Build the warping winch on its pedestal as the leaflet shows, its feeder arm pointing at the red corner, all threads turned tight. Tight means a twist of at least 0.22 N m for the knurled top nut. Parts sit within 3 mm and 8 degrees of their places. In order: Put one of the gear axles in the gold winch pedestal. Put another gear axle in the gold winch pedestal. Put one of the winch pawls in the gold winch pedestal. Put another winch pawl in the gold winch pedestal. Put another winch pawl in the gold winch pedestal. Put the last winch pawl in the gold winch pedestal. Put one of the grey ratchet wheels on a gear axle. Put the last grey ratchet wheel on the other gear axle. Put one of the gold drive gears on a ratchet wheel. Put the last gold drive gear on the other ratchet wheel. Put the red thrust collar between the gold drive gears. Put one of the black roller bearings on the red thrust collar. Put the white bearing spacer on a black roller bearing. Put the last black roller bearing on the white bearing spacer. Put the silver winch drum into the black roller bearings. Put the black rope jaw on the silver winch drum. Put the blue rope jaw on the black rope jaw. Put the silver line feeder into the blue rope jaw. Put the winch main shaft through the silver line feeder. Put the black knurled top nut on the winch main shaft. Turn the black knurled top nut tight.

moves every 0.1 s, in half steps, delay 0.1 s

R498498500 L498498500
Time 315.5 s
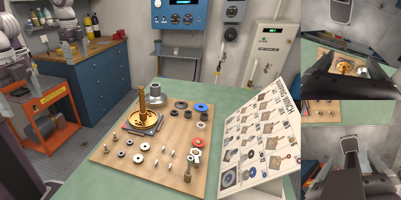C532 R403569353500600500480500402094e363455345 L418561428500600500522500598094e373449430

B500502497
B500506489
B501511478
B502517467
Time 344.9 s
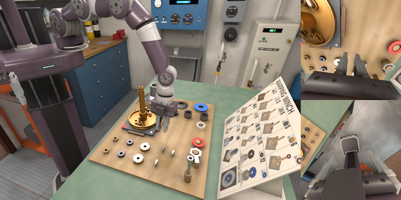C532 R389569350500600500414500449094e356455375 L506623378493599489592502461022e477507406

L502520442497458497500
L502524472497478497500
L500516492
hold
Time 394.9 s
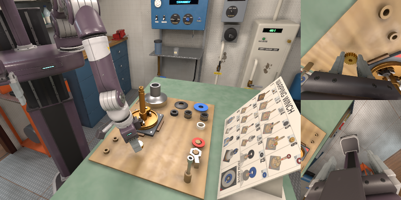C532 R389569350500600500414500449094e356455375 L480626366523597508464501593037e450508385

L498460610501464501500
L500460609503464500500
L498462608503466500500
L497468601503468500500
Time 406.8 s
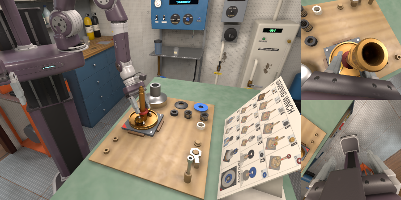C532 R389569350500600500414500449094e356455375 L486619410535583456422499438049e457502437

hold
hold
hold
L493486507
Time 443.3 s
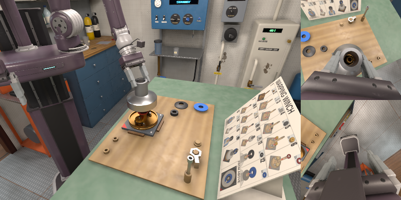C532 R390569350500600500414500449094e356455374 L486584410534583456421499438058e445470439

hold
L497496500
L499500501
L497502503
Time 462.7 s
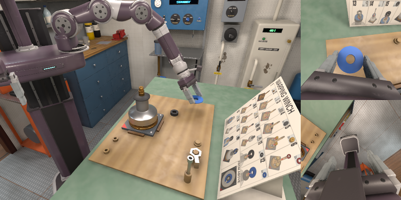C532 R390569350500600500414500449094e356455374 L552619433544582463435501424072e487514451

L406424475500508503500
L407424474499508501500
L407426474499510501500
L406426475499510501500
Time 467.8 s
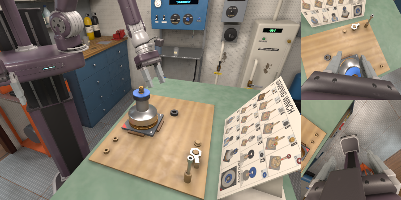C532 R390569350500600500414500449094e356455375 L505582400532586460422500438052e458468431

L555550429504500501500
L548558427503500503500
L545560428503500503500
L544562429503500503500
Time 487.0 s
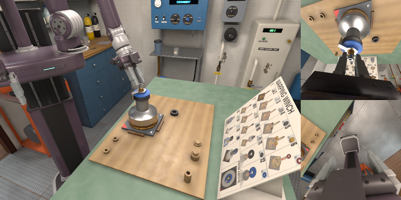C532 R389569350500600500414500449094e357455374 L483585413537586464570500572026e438470438

L501462501
L526454508497486509529
L562470519495466523500
L584496527494452533500
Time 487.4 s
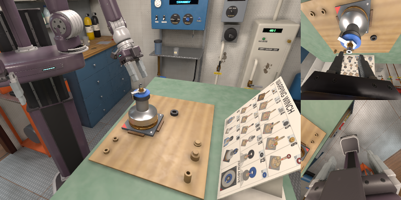C532 R389569350500600500414500449094e357455374 L487578414536587466564504577055e437465439

L587518526496448534500
L580530525495448531500
L564546522498446528500
L550564519500444527500
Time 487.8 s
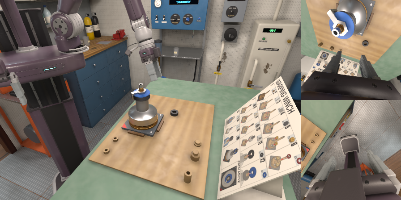C532 R390569350500600500414500449094e357455374 L505583419525593475529518594055e458464438

L543576518502444527500
L540584518505444524500
L540590518506440522500
L542596517508436524500
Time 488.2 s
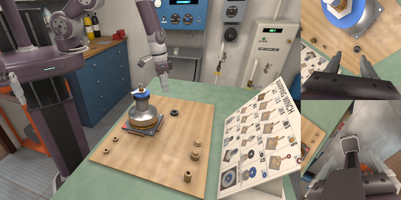C532 R389569350500600500414500449094e357455374 L514600422515598485486517598055e473478436

L542600517511434524500
L540600518512436519500
L535592519513442515500
L520574513510460510500
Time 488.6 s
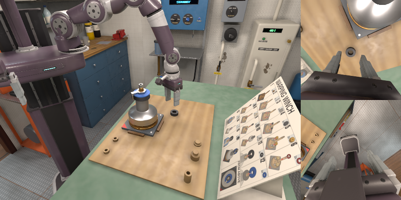C532 R390569350500600500414500449094e357455374 L523621425502600496442505582055e484500433

L509552505506480503500
L501526501501492499500
L499508501
hold
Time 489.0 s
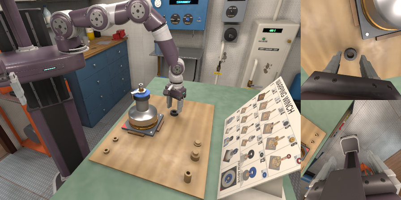C532 R390569350500600500414500449094e356455374 L525630426499600500431500573055e488514432

hold
hold
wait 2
L500498500
hold
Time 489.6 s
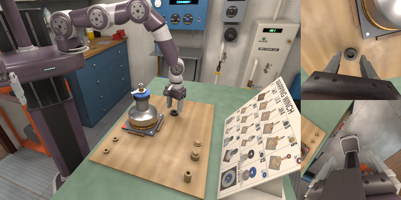C532 R390569350500600500414500449094e357455374 L525631426500600500431500573055e488514433

hold
hold
Re512492492 L497512500
L497526500
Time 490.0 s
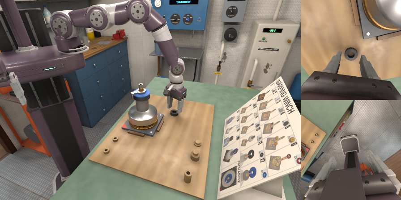C532 R390569350500600500414500449094e357455374 L526631426500600500431500573055e488514433

L497528500
L496522502
L497510500
L497504500
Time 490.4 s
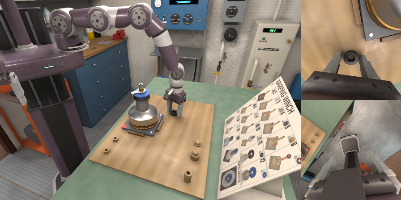C532 R390569350500600500414500449094e358454373 L526637426499600500431500573055e488519432

hold
hold
L497498500500500500460
L497498500500500500460
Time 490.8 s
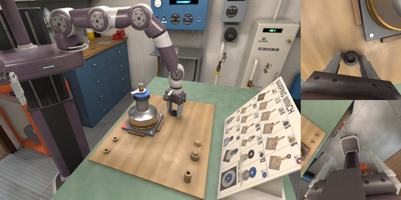C532 R389569350500600500414500449094e358454373 L526637426500600500431500573055e488520432

L499498501500500500460
L499496501500500500490
L497496500500500500490
L497496500500500500490
hold
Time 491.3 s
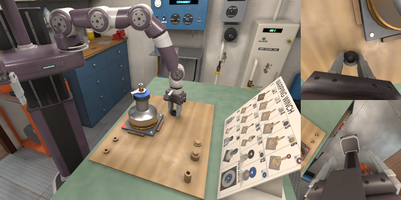C532 R390569350500600500414500449094e358454373 L526637426499600500431500573040e488520432

L496498502
L496498502
hold
hold
L496472499500496500500
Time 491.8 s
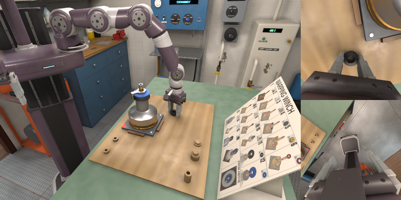C532 R390569350500600500414500449094e358454373 L526637426499600500431500573040e488520432

L491442497500490500500
L480416492500468500500
L467400488500446500500
L458392486500432500500
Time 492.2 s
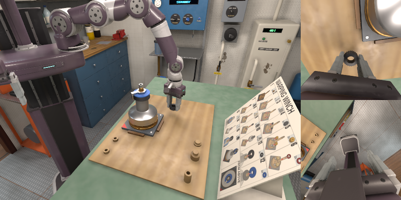C532 R390569350500600500414500449094e358454373 L523625425500600500421501561040e487510432

L454388485500428503500
L453388483500426503500
L456388483500426503500
L456390483500426503500
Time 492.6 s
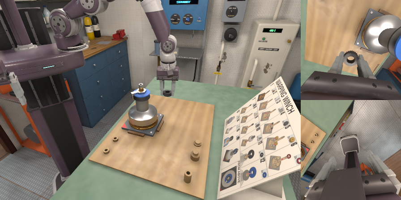C532 R389569350500600500414500449094e358454373 L515602422501600500401501513040e479487430

L451392482500426503500
L434408477500422503500
L417430469500418500500
L404460463500422500500
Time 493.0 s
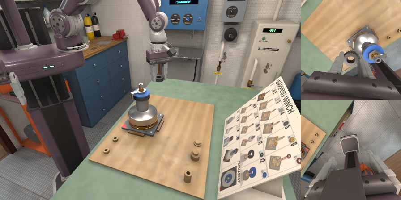C532 R389569350500600500414500449094e358454373 L504582417501600500409500459040e465468429

L401486463500430503500
L425510472500450503500
L457522485499472501500
L483518495
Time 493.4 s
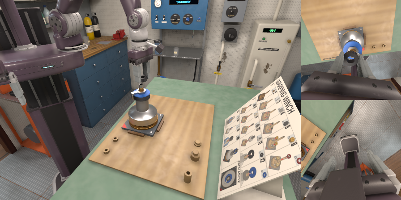C532 R389569350500600500414500449094e358454373 L487580411501600500434501425040e455461425

L494506500
hold
hold
hold
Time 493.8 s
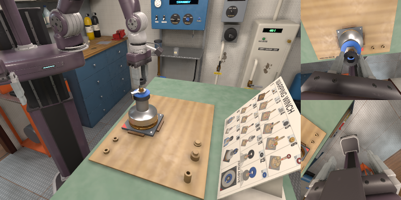C532 R390569350500600500414500449094e358454373 L486582410500600500436500423040e456462424

hold
L497500500
L499506501
L499508501
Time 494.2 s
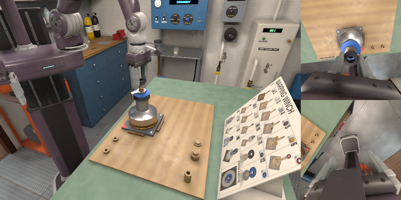C532 R389569350500600500414500449094e358454373 L486582410500600500436500423040e456462424

L497508500
L497508500
L497510500
L497510500
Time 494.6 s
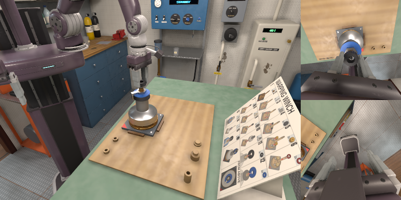C532 R389569350500600500414500449094e358454373 L486585410500600500436500423040e458463423

L497508500
L497508500
L499508501
L499510501
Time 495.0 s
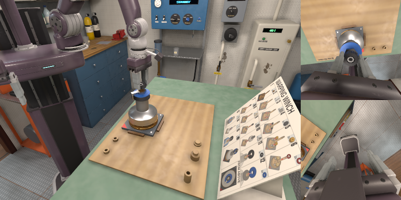C532 R390569350500600500414500449094e358454373 L486587410500600500436500423040e459465422

L496510502
L497508500
hold
hold
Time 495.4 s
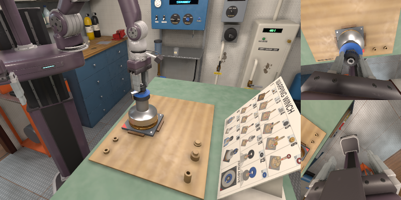C532 R389569350500600500414500449094e358454373 L486589410500600500436500423040e461467422

L499498499500548500500
L499498499500598500500
L497498500500620500500
L497498500500622500500
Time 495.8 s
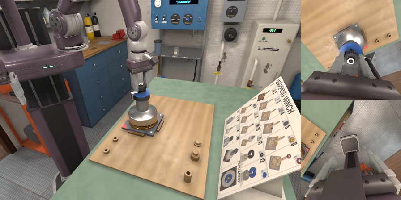C532 R389569350500600500414500449094e358454373 L486589410500600500409500458040e461467422

L497498500500622500500
L500498500500622500500
L500498500500622500500
L500498500500622500500
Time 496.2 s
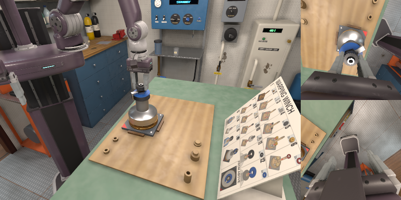C532 R389569350500600500414500449094e358454373 L486589410500600500410500544040e461467422

L500498500500622500500
L500498500500622500500
L500498500500622500500
L500498500500620500500
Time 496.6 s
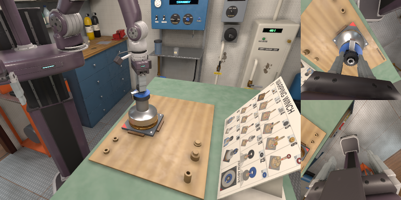C532 R389569350500600500414500449094e358454373 L486589410500600500478500598040e461467422

L500498500500620500500
L500498500500622500500
L500498500500622500500
L500498500500622500500
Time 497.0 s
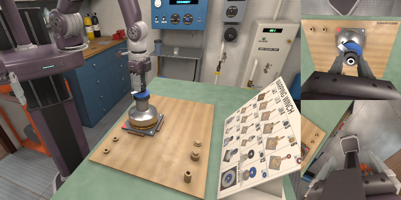C532 R389569350500600500414500449094e358454373 L486589411500600500561500579040e461467422

L500498500500622500500
L500498500500622500500
L499498499500620500500
L499498499500622500500
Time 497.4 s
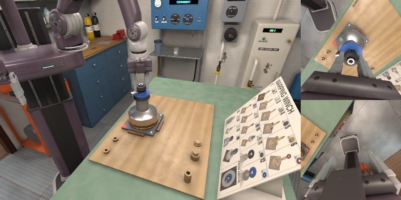C532 R389569350500600500414500449094e358454373 L486589411500600501600500503040e460467422

L499498499500622500500
L499498499500622500500
L499498499500622500500
L499498499500622500500
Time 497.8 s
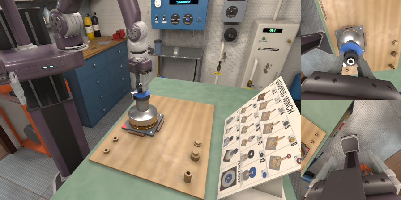C532 R389569350500600500414500449094e358454373 L486589411501600500565500424040e460467422

L499498499500622500500
L499498499500614500500
L499498499500572500500
Re499500501 L499498499500518500511e507496498
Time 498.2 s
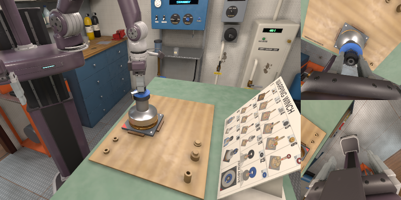C532 R389569350500600500414500449094e358454373 L486589410501600500488500401040e460467422

L499498499500454500500
L497498500500406500500
L496498502500382500500
L496498502500378500500
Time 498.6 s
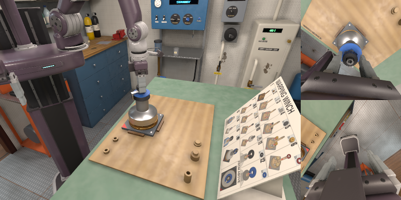C532 R390569350500600500414500449094e358454373 L486589410501600500528500404051e461467421

L496498502500376500500
L497498503500376500500
L499498501500378500500
L497498500500378500500
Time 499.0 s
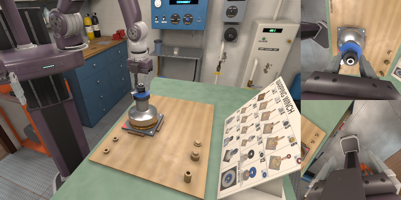C532 R389569350500600500414500449094e358454373 L486589410500600500593500463051e461467421

L496498502501378501500
L496496502501378501500
L497496500500378500500
L497498500500376500500
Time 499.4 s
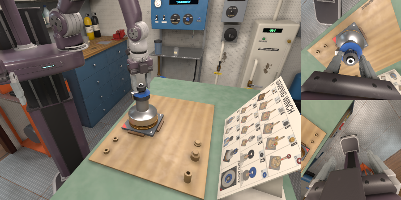C532 R390569350500600500414500449094e358454373 L486589410499600501587500549051e461467421

L497498500500376500500
L497498500500378500500
L497498500500378500500
L496498502500378500500
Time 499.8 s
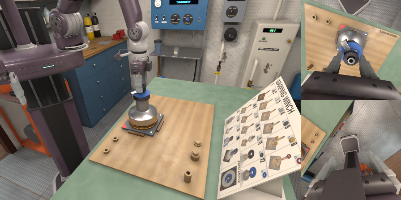C532 R390569350500600500414500449094e358454373 L486589410499600500517500599051e461467422

L496498502500376500500
L497498500500376500500
L497498500500378500500
L497498500501378499500
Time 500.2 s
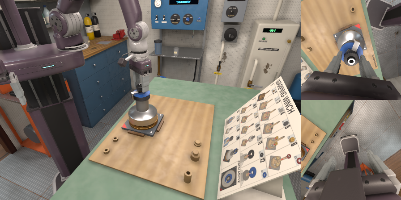C532 R389569350500600500414500449094e358454373 L486589410499600499433500574051e461467422

L497498500501378499500
L497496500500378500500
L499496501499378499500
L499498501500386500500
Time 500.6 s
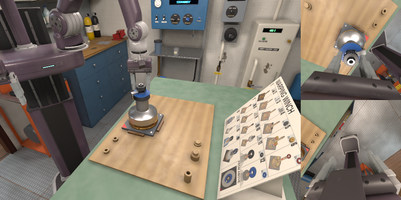C532 R389569350500600500414500449094e358454373 L486589410499600499400499495051e461467422

L496498502500426500500
L496498502500480500460
L497498500501546499460
L497498500500596500460
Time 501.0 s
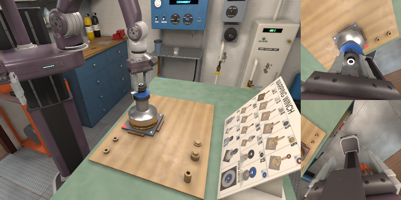C532 R389569350500600500414500449094e358454373 L486589410500600499409499458039e461467422

L497498500499618499500
L499498501499622499500
L499498501500624500500
Re499500501 L500498500499624499500e507498495
